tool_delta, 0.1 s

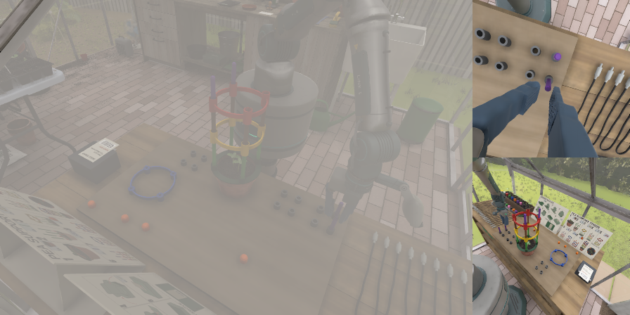R 316 610 462, 0 100 1, 86 0 -50, 21. Base. Camera 1533, 3 66 75, 100 -4 0

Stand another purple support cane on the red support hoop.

R500500523 B500500500
